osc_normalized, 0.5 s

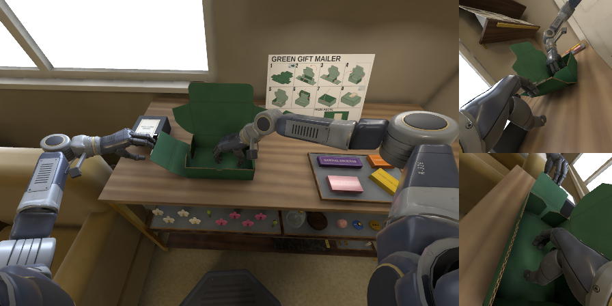R 520 -23 17, 0 0 -100, 30 95 0, 58, tips 15 10 124, 24 84 125, 6 81 125, -10 41 63, -21 40 57. L 541 268 66, 19 -60 -78, -25 74 -63, 50, tips 15 -14 124, 24 -79 126, 6 -79 126, -10 -40 66, -21 -39 60. Base. Head -3 50. Camera 107 -3 557, 64 -3 -76, -5 -100 0

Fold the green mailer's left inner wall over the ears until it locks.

[0.000, 0.000, 0.000, 0.000, 0.000, 0.000, -0.19, 0.000, 0.000, 0.000, 0.000, 0.000, 0.000, 0.000, 0.000, 0.000, 0.001, -0.001, 0.007, 0.001, -0.003, 0.007, 0.004, -0.461, 0.263, -0.093, -0.015, -0.424, -0.05, 0.000, 0.000, 0.000, 0.000, 0.000, 0.000, 0.000, 0.000, 0.000, 0.000, 0.000, 0.000, 0.000, 0.000, 0.000, 0.000, 0.000, 0.000, 0.000, 0.000]
